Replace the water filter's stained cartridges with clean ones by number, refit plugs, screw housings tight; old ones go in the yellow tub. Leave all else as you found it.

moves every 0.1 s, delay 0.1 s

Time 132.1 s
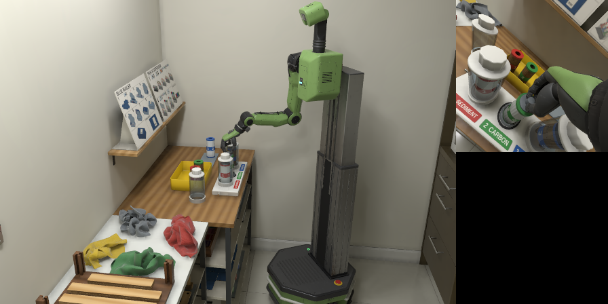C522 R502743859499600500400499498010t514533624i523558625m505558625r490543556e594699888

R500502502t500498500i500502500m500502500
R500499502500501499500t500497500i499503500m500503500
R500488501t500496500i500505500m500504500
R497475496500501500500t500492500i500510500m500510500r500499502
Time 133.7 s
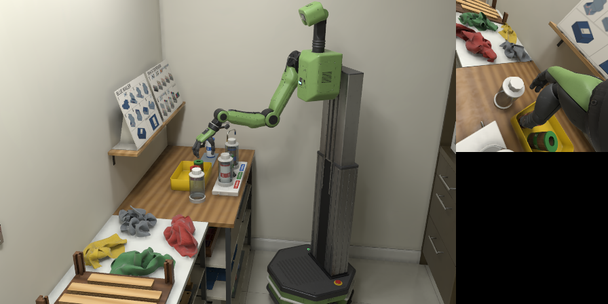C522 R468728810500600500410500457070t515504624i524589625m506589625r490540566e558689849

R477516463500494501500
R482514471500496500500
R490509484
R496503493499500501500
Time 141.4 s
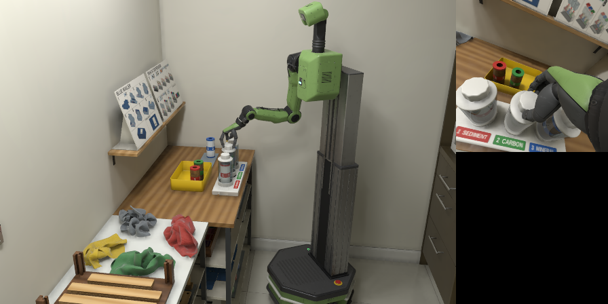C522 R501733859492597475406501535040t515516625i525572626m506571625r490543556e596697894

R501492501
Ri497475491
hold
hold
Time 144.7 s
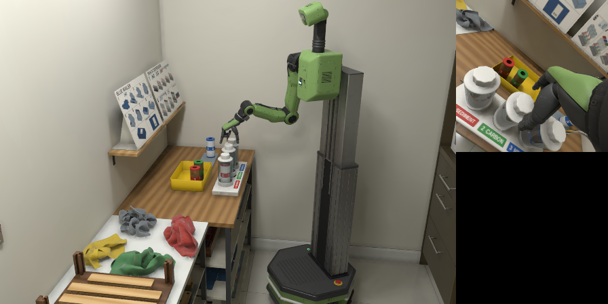C522 R502727860499600500400499505056t515497624i515592627m506544574r490540566e591698891

R504501504499501501500i500505498
R504502504499501502500i500505498
R504502504
R505501504499501501500t500507501i500502500r500500499
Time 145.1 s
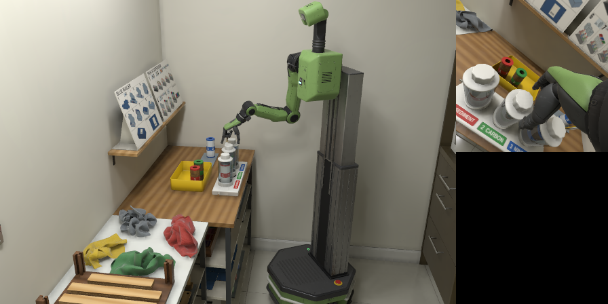C522 R503728861497600499400497506054t515499624i515593627m506544574r490540566e594697893

R505501503499501501500t500501500i500506498r500499500
R503501503t500499500i500504498
R503502502i500501499
R504510502500499500500t500501500i500498500
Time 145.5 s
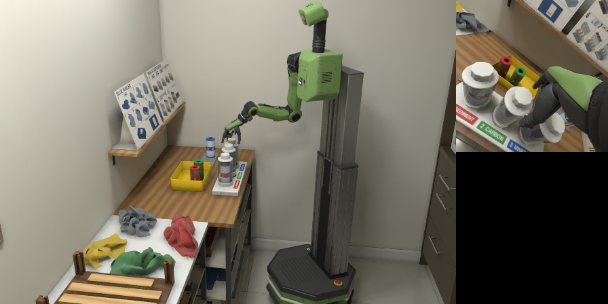C522 R505728863496600498400496507054t515502625i515597626m506544574r490540566e596696896

R505519502500498500500t500512501i500489502m500500498r500501498
R506523501500497500500t500499500i500498500m500499500r500501500
R507520499499497501500t500505500i500494500m500500499r500501499
R508512501t500493499i500504498m500500501r500500501
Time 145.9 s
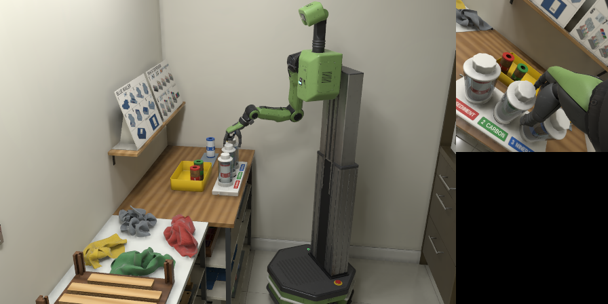C522 R507735863496600497400496505045t515507625i515591627m506544573r490540565e600696897

R512510506499499501500
R516509507499498501500
R520508506499496502500i500495502
R522506502501494502500i501491503
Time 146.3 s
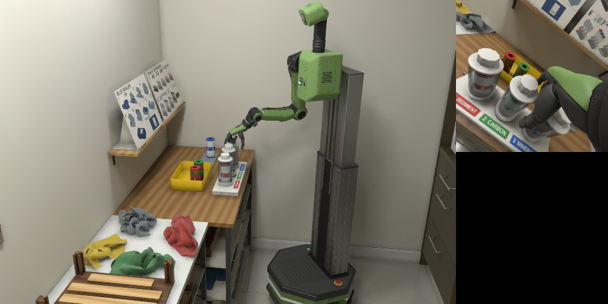C522 R510737865491599495400491502057t515501624i515602623m506544574r490540566e605694901

R521505497502492502500i502487503
R515505494502494501500i503484504
Ri505482504
Ri506482504
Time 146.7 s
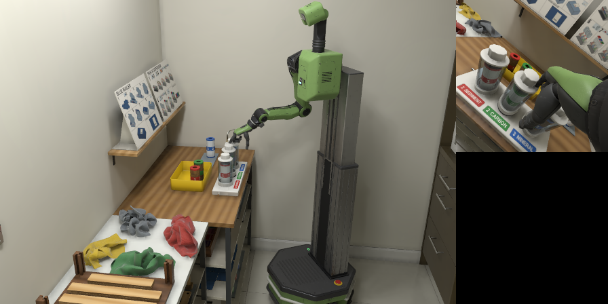C522 R517737866487599495401486494058t515500624i511602623m506544574r490540566e612691905

Ri506482503
R505506493501498498500i507482502
R509507488502495499500
R512508482504492499500i508483502
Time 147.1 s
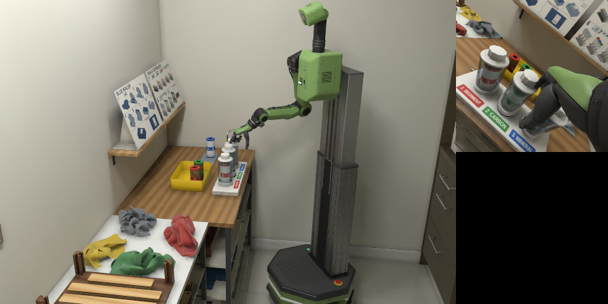C522 R516737866486599495401485493055t515500624i511597624m506544574r490540566e612691906

R510509476506491499500
R504510472507491497500
R496510473506493495500i506498501
R489510478505496493500i505502501
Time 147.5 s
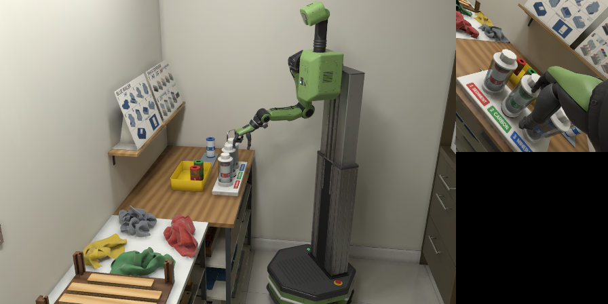C522 R518736861483599498403483482048t515500624i516582626m506544574r490540566e615693900

R485509485504499492500i503506501
R483509492502502491500i503509500
R482510498501505491500i502510500
R482509503500508492500i501509499
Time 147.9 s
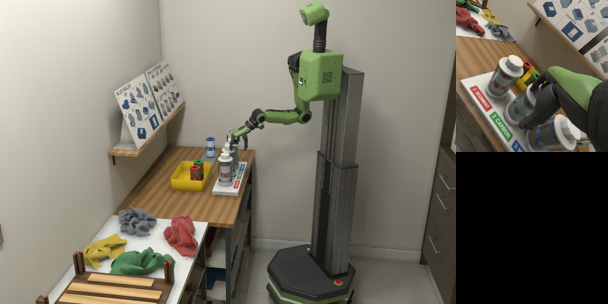C522 R513736854488599502403489479050t515500624i520585627m506544574r490540566e608698890

R485508508498510493500i500507499
R489508512497511495500i499505499
R495507516497511496500i498503500
R501507518497510497500i497501500
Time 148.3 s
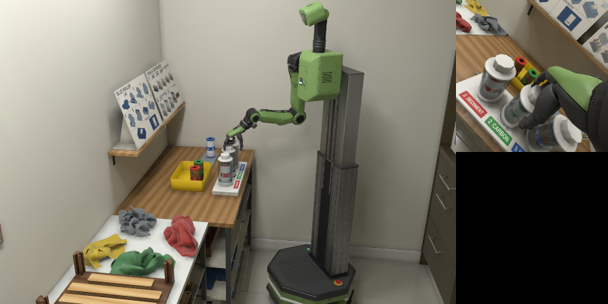C522 R507736857493600500401493491055t515500624i520595626m506544574r490540566e601698890

R507507518497508499500
R512507517498505500500i496496500
R517506514499501501500i496494501
R521506510499498502500i496491502
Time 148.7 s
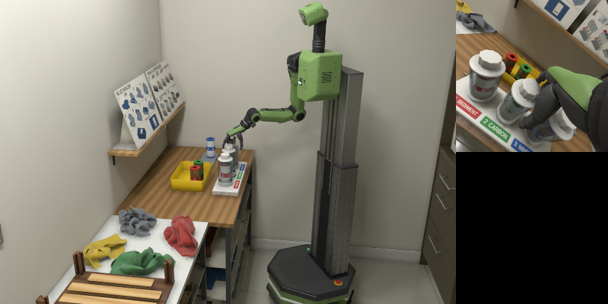C522 R508737863492600496400492502058t515500624i518602624m506544574r490540566e603696898

R523506504500495502500i497488502
R522505498502492502500i499485503
R519505491503490502500i502483503
R515506485504489502500i504482503
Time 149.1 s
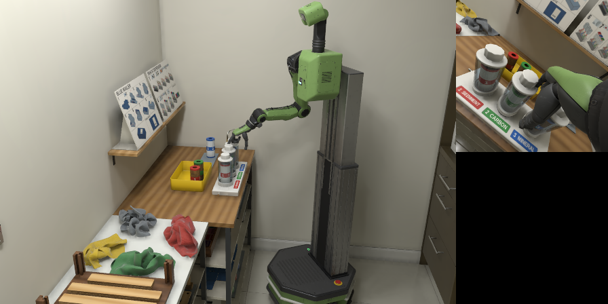C522 R515738866488599495401488496058t515500624i511603623m506544574r490540566e611692904

R509506478505490501500i504482503
R504507471506490499500i504485502
R498508468506492496500i504491502
R492509471506494494500i504500501
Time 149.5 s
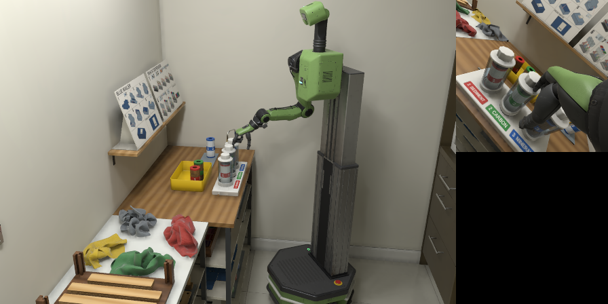C522 R518737863483599498403483483049t515500624i512584626m506544574r490540566e614692901

R485509479505498492500i504505500
R481509489503501492500i504510500
R481509497501504492500i502514500
R482509502500507492500i500517500
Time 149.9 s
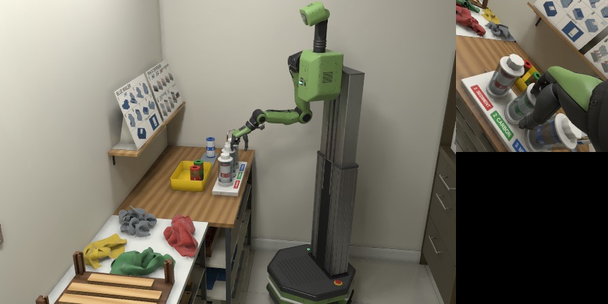C522 R513736854488599502403488478046t515500624i517578626m506544574r490540566e609697890

R484509509499510493500i500515499
R487508513498511495500i500508498
R493507516497511496500i499505499
R498506517497511497500
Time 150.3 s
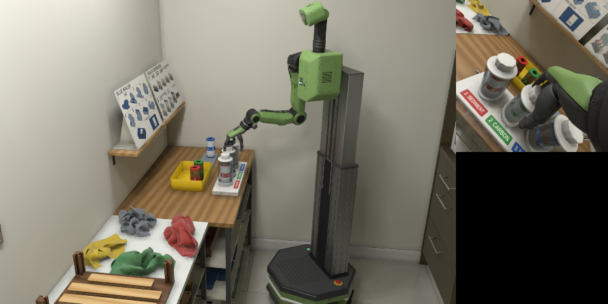C522 R507737857494600501401494490056t515500624i518597625m506544574r490540566e601698890

R505506518497509499500i498500500
R510506517497506500500i498497500
R515506515498502501500i498494501
R519505511499499502500i497491502
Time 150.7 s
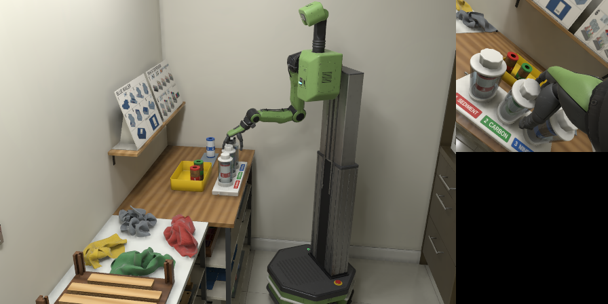C522 R508738863493600496400493501059t515500624i518603624m506544574r490540566e603696897

R522505506500496502500i497488502
R523505499501493503500i499486503
R520505493503490503500i501484503
R516505487504489502500i504483504
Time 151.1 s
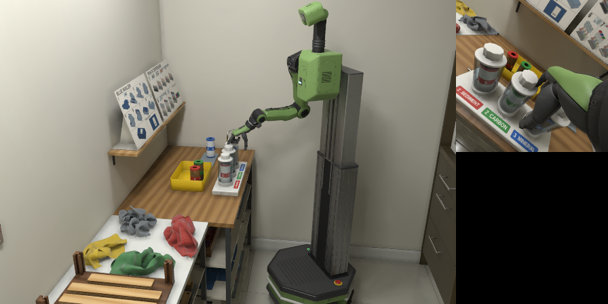C522 R515739866488599494401488497059t515500624i511603623m506544574r490540566e611692904

R511505480505490501500i505481504
R506505473506490499500i505483503
R500507468506491497500i505488502
R494509468506493495500
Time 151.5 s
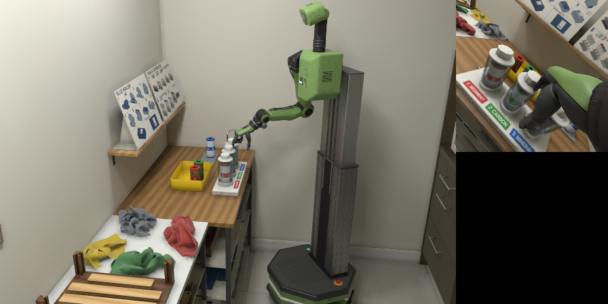C522 R518738864484599498403484484050t515500624i512586626m506544574r490540566e614692902

R487509476505497493500i504503500
R482509486503500492500i504508500
R481509495501503492500i503512500
R482509501500506492500i501515499
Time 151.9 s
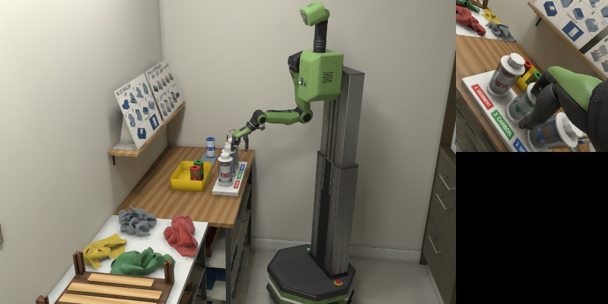C522 R514737854487599502403488478046t515500624i517579626m506544574r490540566e609697890

R484509507499508493500i501514499
R486507511498510494500i501509499
R492506509i500506499
Ri496503499
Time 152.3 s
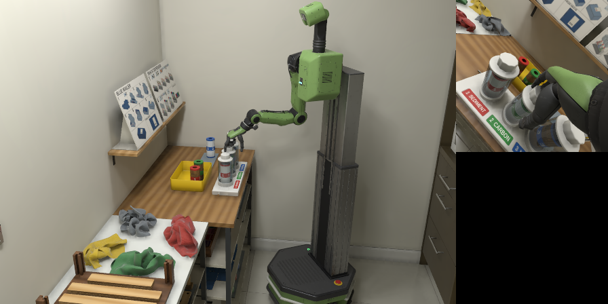C522 R508738856493600501401493488055t515500624i520596625m506544574r490540566e602698889

hold
Ri495499500
R497503502502500498500t500505500i496493501
R491497503509493497500t500512500i496484501
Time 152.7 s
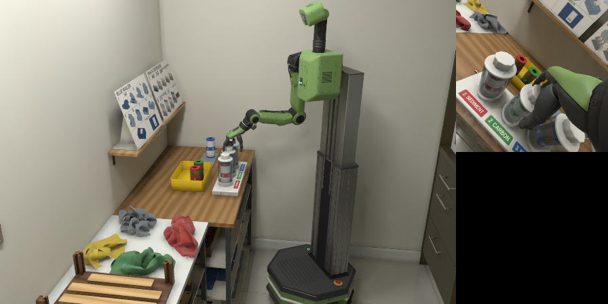C522 R507738856494600500401494490057t515500624i518599625m506544574r490540566e601698889

R485492504516485497500t500512500i497484501
R485492502519478500500t500512500i498486500
R490495499519474504500t500511500i500501500
R498498498516475507500t500510500
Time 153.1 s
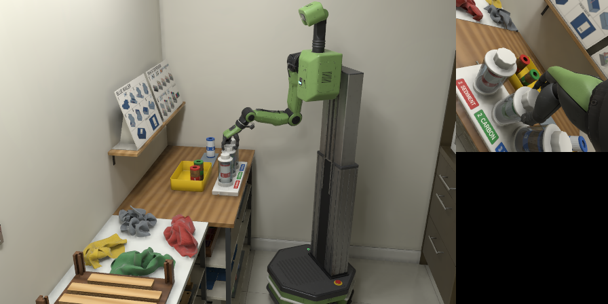C522 R502736858494598517404499471036t515512624i515583626m506544574r490540566e595699887

R502499498513480507500t500501500i500499500
R501500499508487505500t499509499i501484499m500500499r500500499
R499501500504494502500t501525494i503467494m500500497r500500497
Rt503542485i505456485
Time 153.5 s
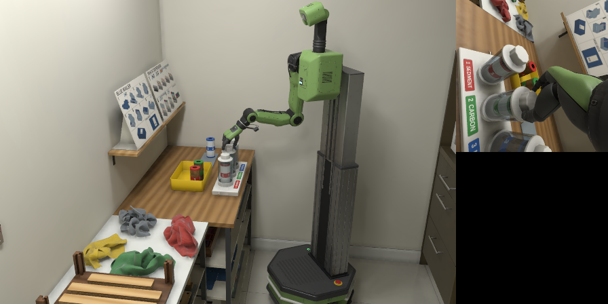C522 R502735858479593532417500445031t516516625i515581625m506544574r490540566e597699886

R499500499499501500500t504545481i506457482m500500497r500500497
R498500500493510497500t504549478i506455479m500500497r500500497
R497500501487521494500m500500497
R495499503481531492500t505548479i506454479m500500497r500500497
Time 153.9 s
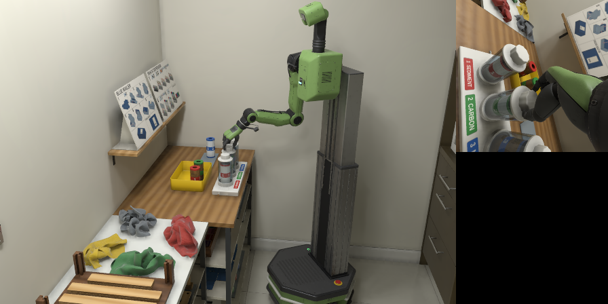C522 R502736858481593530415500447025t515519624i516575625m506544570r490540562e597699886

R494499505477537493500t508547479m500500497r500500497
R495499506474540495500
R496499508473540498500t514548479m500500497r500501497
R498500508475536500500
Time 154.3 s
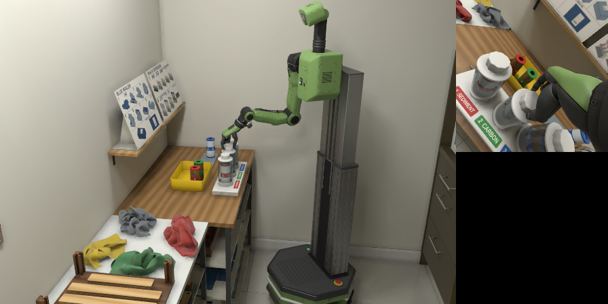C522 R502736858498600505400499492025t506520624i518575625m506544566r490540559e593699888

R499500508478530502500t520548479m500501497
R499500507486519502500t523547479r500501499
hold
R498500505498504500500t526546479i503454479r499502499
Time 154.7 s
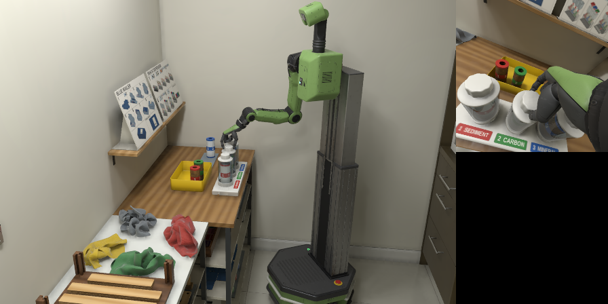C522 R502735858494597478405501530023t502522622i520575625m506545563r490542556e596698892

hold
Rt526547478
Rt519537488i501460485
Rt507513498i499487497
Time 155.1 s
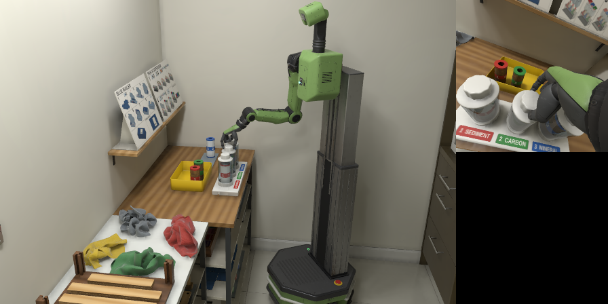C522 R502735858493597477405501531023t504521623i519575625m506545563r489544555e596698892

R497499504500501500500t500499500i500501500
R497499502507493499500t499498500i499503500
R497499500514484498500t500498499i500504500
R498500498516479498500t499498499i500505500
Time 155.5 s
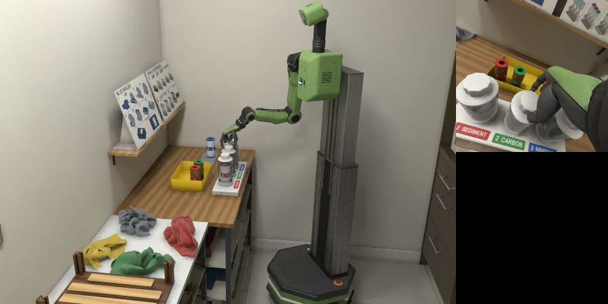C522 R501735859496598483403500524029t504517623i520577625m506545563r489544555e595698892

R499500497515479498500t505486500i498513501m500499505r501498504
R499500498510486499500t510477501i497521501m500498507r501497506
R500500499t509476501i497520500m500499509r500499506
Rt506486500i498514497m500500506r500499506
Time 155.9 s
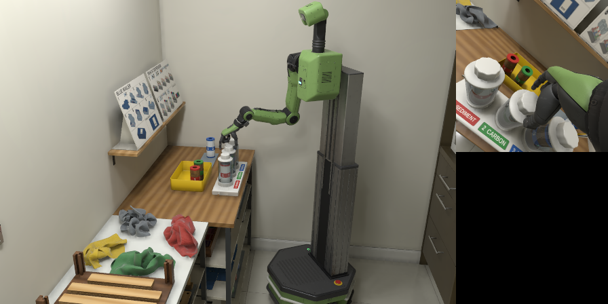C522 R501735859500600500400500500054t510500624i518596627m506543568r490541560e592698889

Rt503495500i498504498m500501504r500499505
R500500500500499500500t502507501i498497500m500500502r500499504
R500500499503495500500t501514501i499490500
R500500498506490500500m500500501
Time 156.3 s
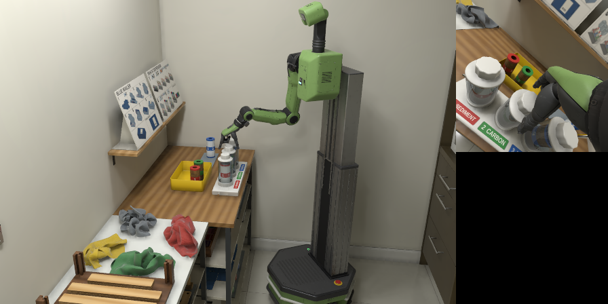C522 R501735859500600501400500499060t515494625i515597626m506543574r490540566e592698889

R501500497509486501500t500510500
R501500497510484502500t500510500i500493499
R501500498509485502500t500510500i500490500
R501500498508488502500t500509500i500489500
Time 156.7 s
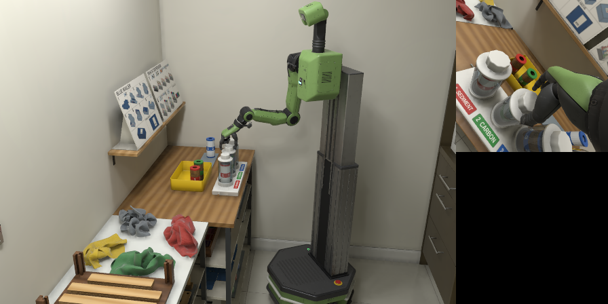C522 R501735858497599513402500479041t515509625i515587626m506544574r490540566e592699887

R501500499505492501500t500509500i500489500
Rt500508500i500488500
Rt500496500i500488500
R499500500499501500500t500510498i501488498m500500499r500500499
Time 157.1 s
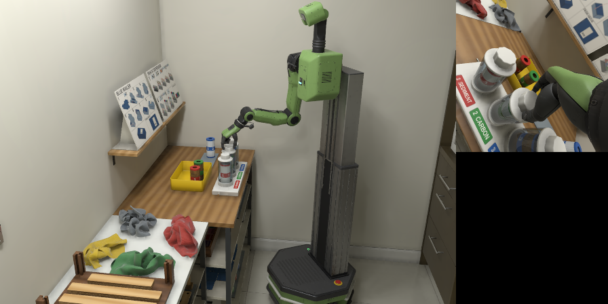C522 R501735858494598519405500470029t515516625i515575626m506544574r490540566e593699886

R499500501494510499500t502531492i504471491m500500497r500500497
R500500503488520497500t505549481i507458480
R500500504481529498500t506549480i507457479m500500497r500500497
R500500506478533499500t510552478i507453476m500500497r500500497
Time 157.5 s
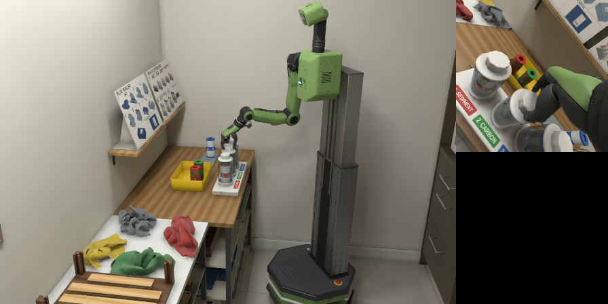C522 R501735858499600508401500488026t510517624i516572626m506544572r490540563e592699887

R500500507478533500500t514551478m500500497
R500500508480528501500t519550479m500500497r500500497
R500500507487517502500t525548479m500500497r500501497
R500500507495508501500
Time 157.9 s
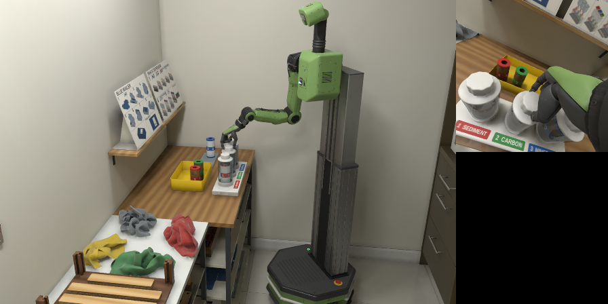C522 R501735858495598480404501528021t498522622i519573626m506544568r490540560e594698891

Rt529547480i504452475m500500497r500501497
Rt530546480i505451475m500500497r500501498
Rt521536489i502458481m500500498
Rt509513499i499486497m500500501r500500501
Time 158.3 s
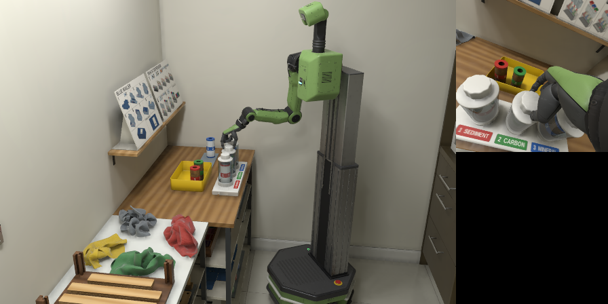C522 R501735858494597478405501530021t499522622i519573626m506544564r490542557e595698892

R499498504t500499500i500501500m500500502
R500489504500503500500t500499500i500503500
R499479504501503500500t500498500i500504500
R496476507507498499500t500497499i500504500
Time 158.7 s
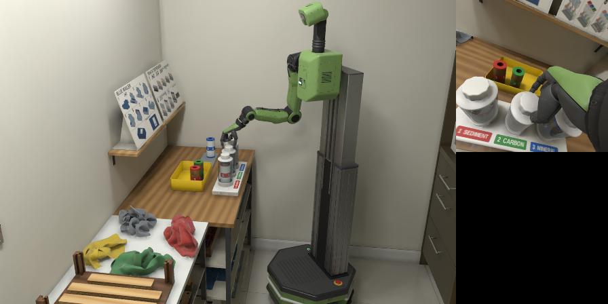C522 R501733859494597478405501532025t499520622i519575626m506544566r490542558e595697893

R493482511513492497500t508486501i499512500m500500504r500499504
R491490514516488497500t511480502i497519500m500500506r500499505
R492497516515489497500t512477502i497523499m500500506r500499506
R495500512509493498500t508485501i497514499m500500504r500499504
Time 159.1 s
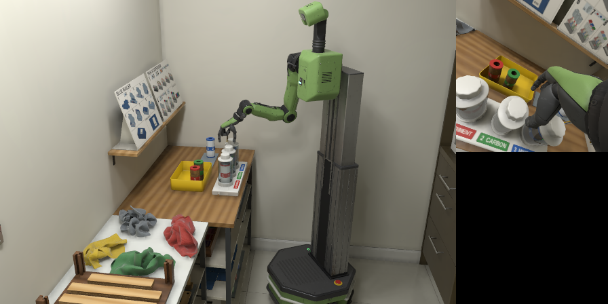C522 R499726864499600495402500520048t507504623i518592626m506543570r490541562e589697894

Rt505493500i498504499m500500503r500500503
Rt504498500r500500502
hold
B500500499
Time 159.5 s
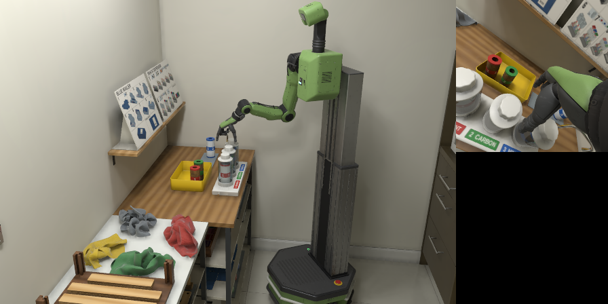C522 R498727867500600500401500517063t514493624i515600625m506543574r490540566e587696895

B500500489
B500500471
R501500501 B500500454
R502500502500500500500 B500500446
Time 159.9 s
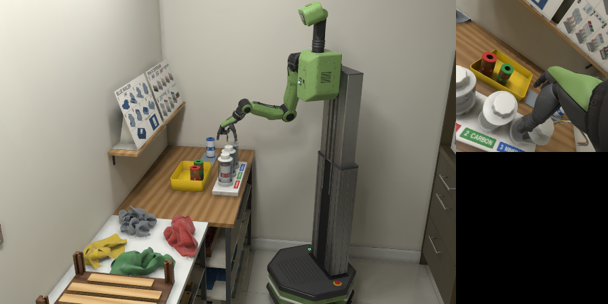C522 R500727873500600500402500522064t515493624i515600625m506543574r490540566e589696897

B500500450
R500500500 B500500464
hold
R498500498
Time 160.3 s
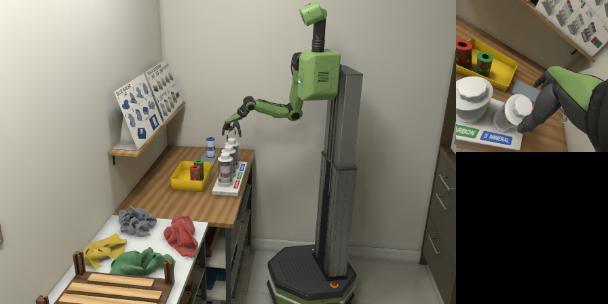C522 R506727889500600500406500534064t515493624i515600625m506543574r490540566e598696901

hold
hold
hold
hold
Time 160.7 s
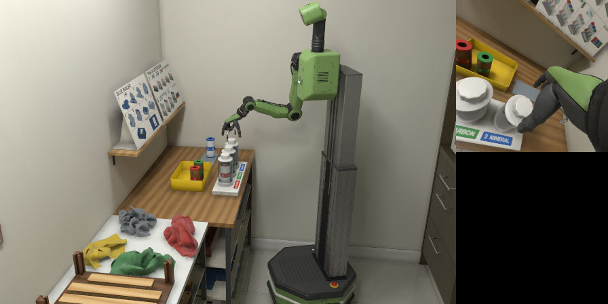C522 R506727888500600500406500533064t515493624i515600625m506543574r490540566e598696901

hold
hold
R500500499
hold
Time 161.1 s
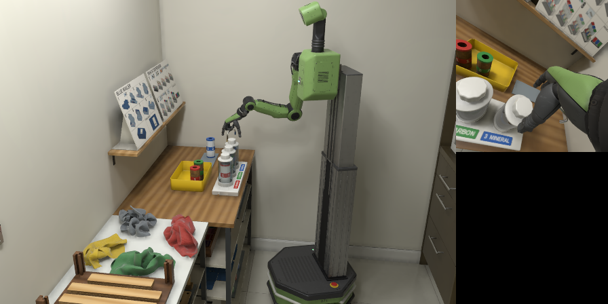C522 R506727888500600500406500533064t515493624i515600625m506543574r490540566e598696901

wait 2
R501506500494507502500t500506500i500494500
R502514501489515505500t500514500i500487500
R503520503484521507500t500514500i500487500
R503520504481523509500t500513500i500488500
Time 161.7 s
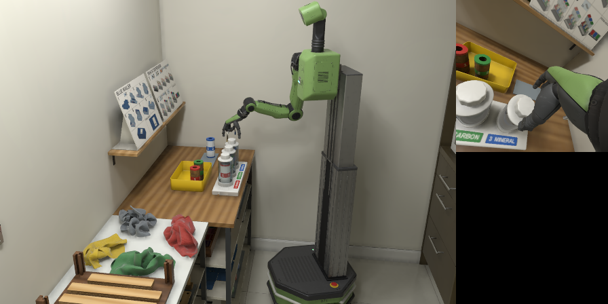C522 R506729888497600493409500543054t515499624i515593625m506543574r490540566e600696902

R504515504481522509500t500514500i500487500
R503509503484518508500t500514500i500487500
R501503502490511505500t500511500i500488500
R500501501495505503500t500497500i500489500
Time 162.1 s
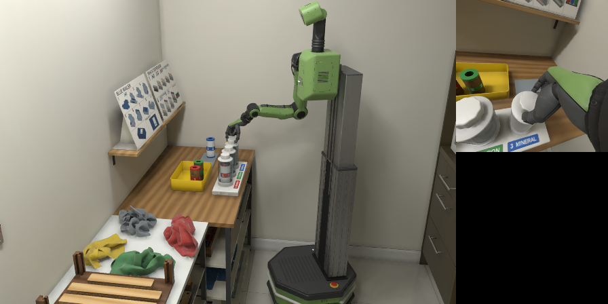C522 R507736889480594471426504567030t515515624i515577625m506543574r490540566e607695905

Rt502515498i502483497m500500499r500500499
Rt505535490i505466488m500500497r500500497
Rt506550480i507456478
R500500499502498499500i506457479m500500497r500500497
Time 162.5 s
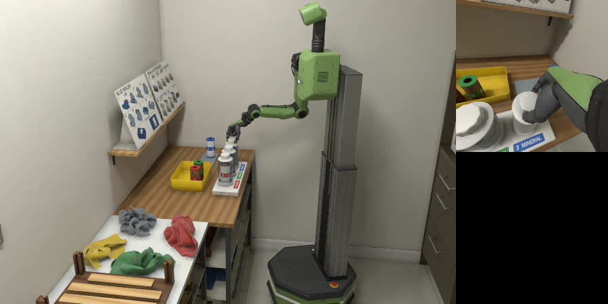C522 R506736889476592468429505570028t514515624i516573626m506543573r490540565e609694906

R498499498510489495500t506551479i505454477m500500497r500500497
R496499497519478491500m500500497
R495499496526467489500i508452476m500500497r500500497
R494499494529460489500
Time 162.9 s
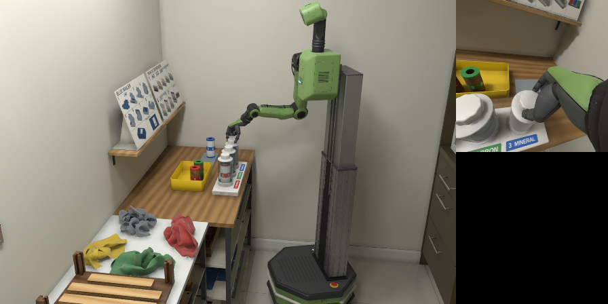C522 R507736889486596478420502559026t518518624i515574625m506544569r490540561e606695904

R495499493529457492500t497547480m500500497r500501497
R496499491528457495500t490545480i509451476m500500497
R497500491524461499500
R498501492520468502500t487543481i509449475m500501498r500501498
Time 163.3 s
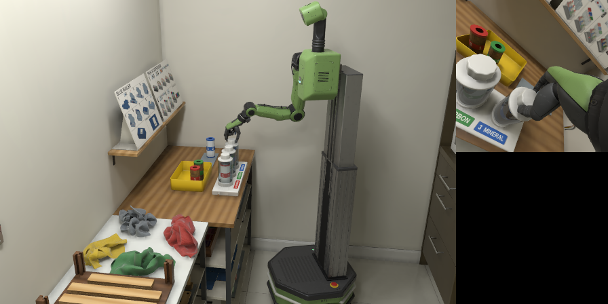C522 R507735889501599514400500508023t528522623i514576625m506544566r490541558e601697899

R498501495512480502500
hold
Rt502545481i507449476m500501499r500501499
hold
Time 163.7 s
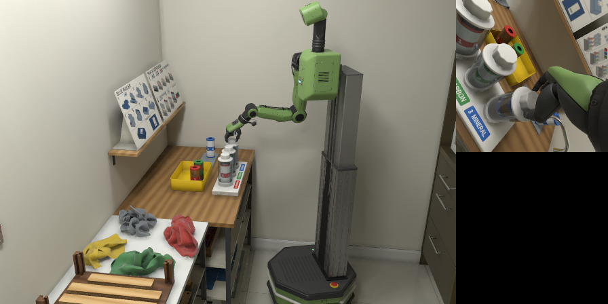C522 R507736887493595530402500478026t513519624i516575624m506545564r490542556e603698897

Rt502536488i504461486
R497499500t500513498i501486498m500499500
R497499500500501500500t500499500i499501500m500499501r500499501
R498499501496508499500t500499500i498504500
